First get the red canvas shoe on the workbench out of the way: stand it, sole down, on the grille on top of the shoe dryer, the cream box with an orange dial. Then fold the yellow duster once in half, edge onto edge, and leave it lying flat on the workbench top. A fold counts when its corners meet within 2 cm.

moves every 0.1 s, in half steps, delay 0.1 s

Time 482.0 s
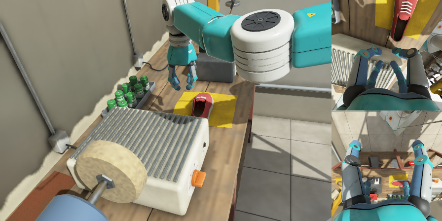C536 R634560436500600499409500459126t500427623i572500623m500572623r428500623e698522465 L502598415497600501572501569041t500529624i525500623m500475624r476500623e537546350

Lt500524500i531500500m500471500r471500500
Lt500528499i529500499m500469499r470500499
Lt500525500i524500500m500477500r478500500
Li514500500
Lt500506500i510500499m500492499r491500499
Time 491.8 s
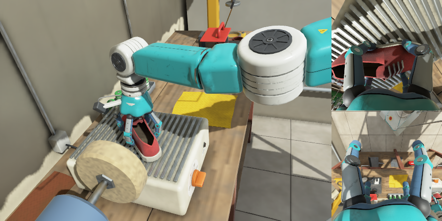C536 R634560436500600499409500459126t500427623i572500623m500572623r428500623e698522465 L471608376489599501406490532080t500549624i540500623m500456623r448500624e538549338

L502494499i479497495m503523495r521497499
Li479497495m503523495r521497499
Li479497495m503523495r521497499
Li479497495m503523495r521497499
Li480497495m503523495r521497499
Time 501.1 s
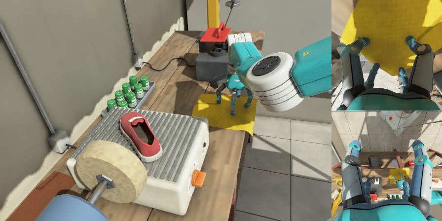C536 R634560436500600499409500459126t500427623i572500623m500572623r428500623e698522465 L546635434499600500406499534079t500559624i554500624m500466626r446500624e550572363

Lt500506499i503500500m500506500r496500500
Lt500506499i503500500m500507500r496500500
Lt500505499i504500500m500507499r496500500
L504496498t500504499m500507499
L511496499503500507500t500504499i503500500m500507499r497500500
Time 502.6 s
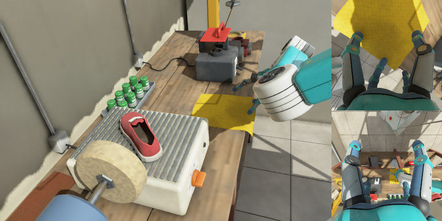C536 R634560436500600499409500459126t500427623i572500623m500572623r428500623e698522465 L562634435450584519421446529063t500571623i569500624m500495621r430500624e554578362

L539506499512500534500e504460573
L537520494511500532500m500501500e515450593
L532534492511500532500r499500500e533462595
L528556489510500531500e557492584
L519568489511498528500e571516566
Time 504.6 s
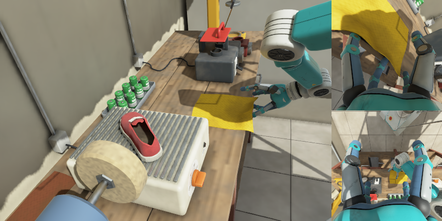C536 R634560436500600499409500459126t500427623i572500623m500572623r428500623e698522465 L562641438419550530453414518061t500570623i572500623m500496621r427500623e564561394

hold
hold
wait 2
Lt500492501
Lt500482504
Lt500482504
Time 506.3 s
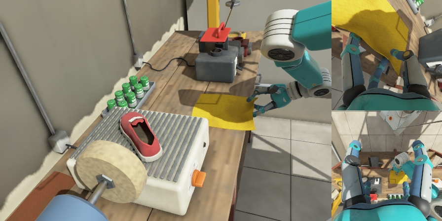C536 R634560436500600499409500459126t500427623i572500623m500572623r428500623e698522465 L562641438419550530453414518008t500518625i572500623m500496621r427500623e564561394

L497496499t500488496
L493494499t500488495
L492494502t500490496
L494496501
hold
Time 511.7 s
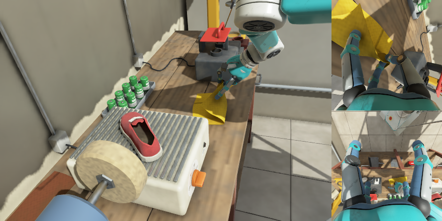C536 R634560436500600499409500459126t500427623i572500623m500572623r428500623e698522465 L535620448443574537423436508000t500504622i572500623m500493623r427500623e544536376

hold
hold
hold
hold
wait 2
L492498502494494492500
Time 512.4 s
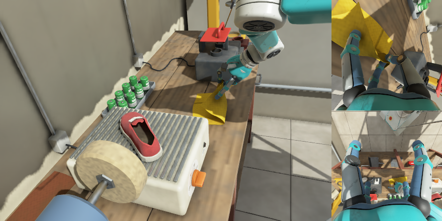C536 R634560436500600499409500459126t500427623i572500623m500572623r428500623e698522465 L535620448443574537423436508000t500504622i572500623m500493623r427500623e544536376

L484500503488488484500
L479500508484484479500e509488520
L479502508483484477500e511492524
L476502509483484477500
L471504509481486478500
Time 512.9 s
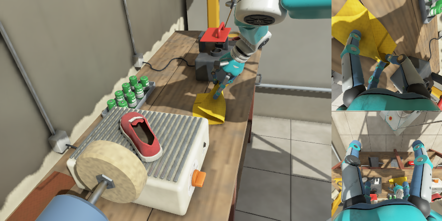C536 R634560436500600499409500459126t500427623i572500623m500572623r428500623e698523465 L531621449452585522414449506000t500504622i572500623m500493623r427500623e546534380

L469508510483490482500
L468516508484492485500
L469520510488496493500
L473522508491502500500
L475526507494504507500
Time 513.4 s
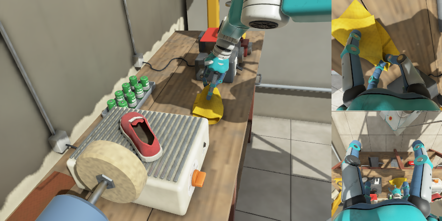C536 R634560436500600499409500459126t500427623i572500623m500572623r428500623e698523465 L523625452464593505407464504000t500505622i572500623m500493623r427500623e550540387

L478530504499506512500
L482532504501508517500
L486534502502510519500
L492534502504510518500
L496528500503508516500
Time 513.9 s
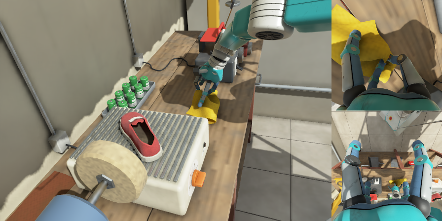C536 R634560436500600499409500459126t500427623i572500623m500572623r428500623e698523465 L517634453454589505412454511000t500504622i572500623m500493623r427500623e555548391

L497516499502504510500
hold
hold
hold
L512486492500502504500
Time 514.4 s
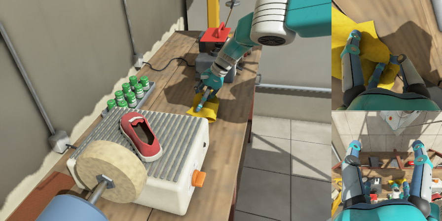C536 R634560436500600499409500459126t500427623i572500623m500572623r428500623e698523465 L516639454448585509416447513000t500504622i572500623m500493623r427500623e557551392

L526472485501506506500
L534462482501506506500
L536456483503504505500
L539454488504500505500
L540454495508496503500e492462497
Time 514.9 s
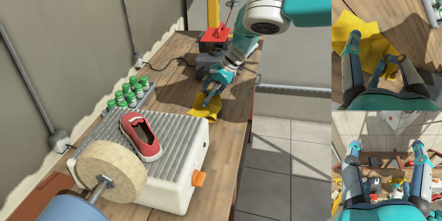C536 R634560436500600499409500459126t500427623i572500623m500572623r428500623e698523465 L524630451444582512419443516000t500504622i572500623m500492623r427500623e552542389

L538454502510492502500
L539454504509488500500
L541456503511486499500
L542460505511488504500
L547484498509492509500
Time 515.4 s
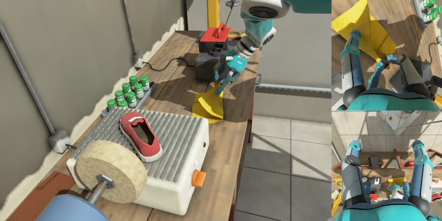C536 R634560436500600499409500459126t500427623i572500623m500572623r428500623e698523465 L535619452442580514419441503000t500504622i572500623m500492623r427500623e551533388

L552508493506494513500
L551526487503496516500
L549530486501498517500
L549532486501498517500
L547532487501498517500e538534533
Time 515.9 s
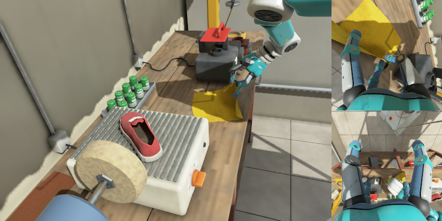C536 R634560436500600499409500459126t500427623i572500623m500572623r428500623e698523465 L548623450431571514428430497000t500504622i572500623m500492623r427500623e556538394

L547532487501500517500
L544534486501504515500
L541540483494512511500
L533540480491518509500
L521534466490524507500
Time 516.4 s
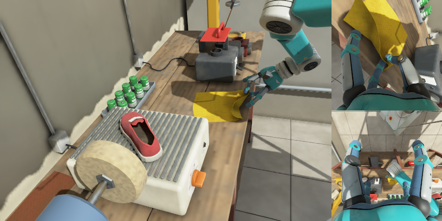C536 R634560436500600499409500459126t500427623i572500623m500572623r428500623e698522465 L559634446423561517438421502000t500504622i572500623m500492623r427500623e565548401

L510526456489528505500
L500518453491524504500
L498510459493518503500
L500502476
L498498492498502501500
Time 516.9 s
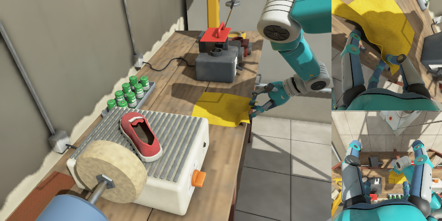C536 R634560436500600499409500459126t500427623i572500623m500572623r428500623e698522465 L561640436425559528444420521000t500504622i572500623m500492623r427500623e564551399

hold
hold
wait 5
Lt500506500i502500499r499500499
hold
Lt500514505r500500499
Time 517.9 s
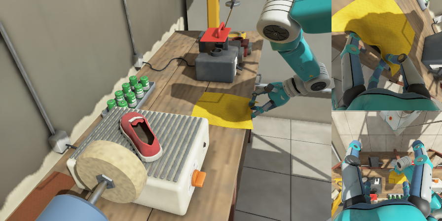C536 R634560436500600499409500459126t500427623i572500623m500572623r428500623e698522465 L561640436424559528445420521001t500507622i573500623m500493623r427500623e563551398

Lt500515505r501500500
Lt500515504r502500500
Lt500516503r503500500
Lt500516503
Lt500516502r503500501
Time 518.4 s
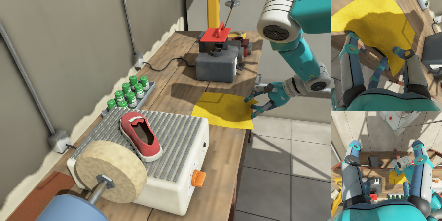C536 R634560436500600499409500459126t500427623i572500623m500572623r428500623e698522465 L561640436425559528445420521020t500529628i574500622m500496621r430500622e563551398

Lt500516501r504500501
Lt500517500
Lt500517498r503500500
Lt500513498r503500500
L502500499501500502500t500511497r503500500
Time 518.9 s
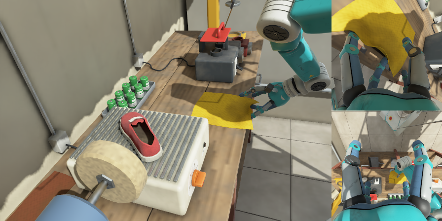C536 R634560436500600499409500459126t500427623i572500623m500572623r428500623e698522465 L561640436425559528444420521046t500555628i574500622m500496621r435500623e563551398

L505512497504500509500t500511496e519522509
L510528493508502518500t500510496e535542513
L512538492508502518500t500508497
L508540494508500516500t500505498
L500538491507500514500
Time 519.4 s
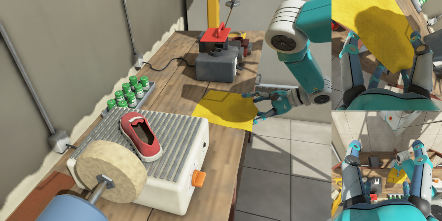C536 R634560436500600499409500459126t500427623i572500623m500572623r428500623e698522465 L563646435418549531455413517060t500570624i574500622m500496621r437500623e569559400

L498534486505500511500
L491522480503500505500
L486508475
L490498483t500499500
hold
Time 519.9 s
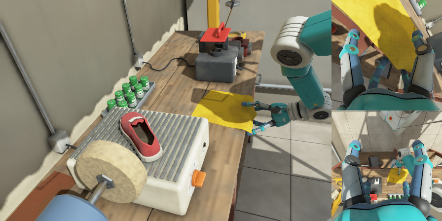C536 R634560436500600499409500459126t500427623i572500623m500572623r428500623e698522465 L560653430415542532461409515062t500572623i574500622m500496621r437500623e573568398

hold
hold
L518502492501500502500t500495501i496500501m500492502r502500500
L539504484t500480500i487500501m500464502r510500500
L560494476497498495500t500480500i487500501m500463502r512500500
L563478475494498487500t500483499i489500500r511500500
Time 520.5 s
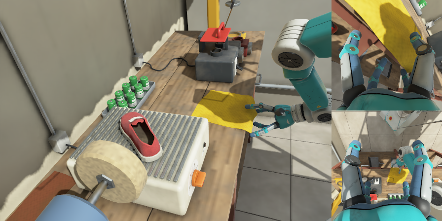C536 R634560436500600499409500459126t500427623i572500623m500572623r428500623e698522465 L564654429415541533461409515063t500563624i569500623m500487623r440500623e574570398

L542456482490500478500t500488499i490500499r511500499
L516438492488500470500t500491500i490500499r511500500e450422506
L498432501487500467500t500499500i489500499r505500500e439406498
L488436503485502467500t500498500i488500500r504500500e440412484
L479446508483504468500t500497500i496500501m500505499r504500500e441418473
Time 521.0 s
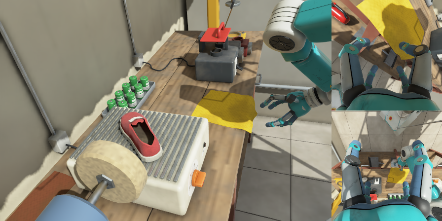C536 R634560436500600499409500459126t500427623i572500623m500572623r428500623e698522465 L574642425427562527442422522071t500543623i551500623m500458623r456500623e566555399

L469456510483506468500t500490499i490500500m500513497r513500498e446422466
L462466513483506468500t500499500i498500500m500501500r502500500
L456472519482508471500i497500500m500495501r498500501
L450476521482510471500
L448482520482508471500r497500500
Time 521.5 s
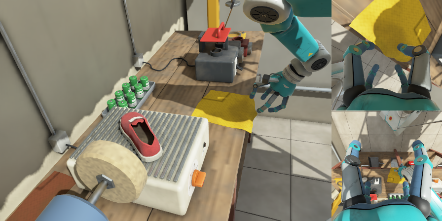C536 R634560436500600499409500459126t500427623i572500623m500572623r428500623e698522465 L565632429450585519424447537064t500540623i542500623m500462623r462500623e551535389

L444488522483506468500t500501500
L441494525485506467500
L436500528487504467500
L434508529487502468500
L432516530487500468500
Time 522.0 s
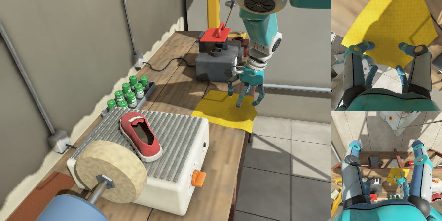C536 R634560436500600499409500459126t500427623i572500623m500572623r428500623e698522465 L550630436479598507414478547069t500541623i542500623m500458623r459500623e546528381

L441526525488502470500
L465532514493502481500
L486532504
L500518500
hold
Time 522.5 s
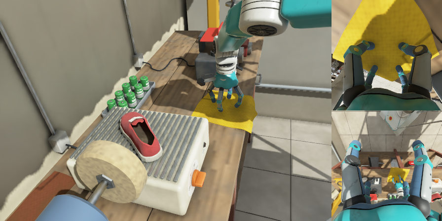C536 R634560436500600499409500459126t500427623i572500623m500572623r428500623e698522465 L538638441500600500412500548069t500541623i542500623m500458623r459500623e549541384

L499498498500500500500
hold
hold
hold
L502500499
L502504499
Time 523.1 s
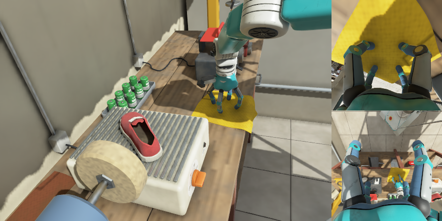C536 R634560436500600499409500459126t500427623i572500623m500572623r428500623e698522465 L538639441500600500412500548069t500541623i542500623m500458623r459500623e549542384

L501506497
L499506498
L500506500
L501496497
L501496497
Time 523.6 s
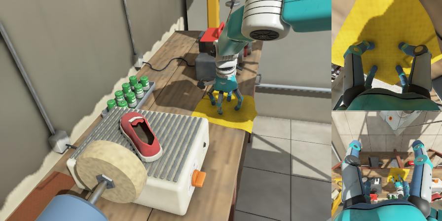C536 R634560436500600499409500459126t500427623i572500623m500572623r428500623e698522465 L538640441500600500412500548070t500541623i542500623m500458623r459500623e549544384

hold
hold
hold
hold
L500500500
L500500500500498500500
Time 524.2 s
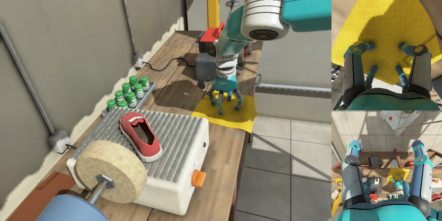C536 R634560436500600499409500459126t500427623i572500623m500572623r428500623e698522465 L538640441500600500412500548070t500541623i542500623m500458623r459500623e549543384

L497500499500494500500
L493500499500490500500m500501500
L491500500500488500500
L491500500501486502500
L491500500501488502500
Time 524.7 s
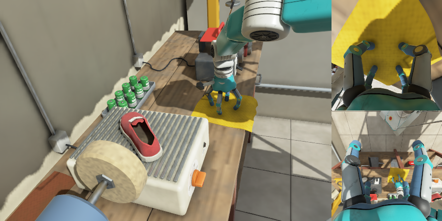C536 R634560436500600499409500459126t500427623i572500623m500572623r428500623e698522465 L536640441500600500409500541070t500541623i542500623m500458623r459500623e550544385

L491500500500490500500
Lm500502500
L499500498501496502500
hold
L499498498r499500501
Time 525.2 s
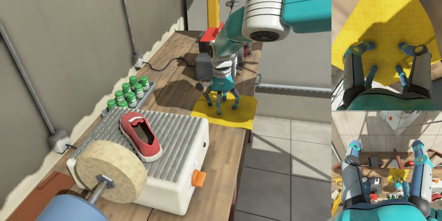C536 R634560436500600499409500459126t500427623i572500623m500572623r428500623e698522465 L535640441500600500406500535070t500541623i542500623m500458623r459500623e550545385

L499490498500500500500
L500480500
L500472500
L501468497m500499500
L501478497r501500499
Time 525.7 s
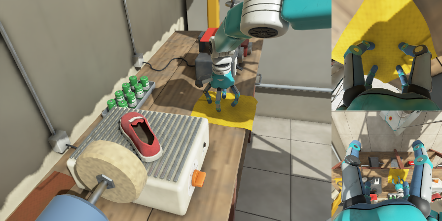C536 R634560436500600499409500459126t500427623i572500623m500572623r428500623e698522465 L535636441500600500406500535069t500541623i542500623m500459623r458500624e549542384

hold
hold
Lt500511500i510500500m500508500r490500500
Lm500504502
Lt500509501i510500500m500504502r490500500
Lt500506500i509500499m500504501r491500499
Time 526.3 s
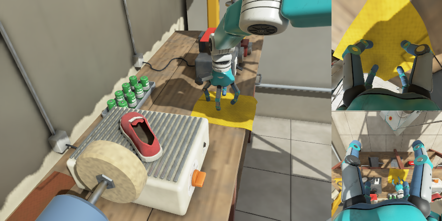C536 R634560436500600499409500459126t500427623i572500623m500572623r428500623e698522465 L535635441500600500406500535073t500549623i548500624m500462624r452500623e548540383

Lt500505501i508500500m500504502r493500500
Lt500505501i506500500m500504502r494500500
Lt500505500i505500500m500504501r496500500
Lt500505500i505500500m500505501r496500500
Lt500506500m500506500r496500500
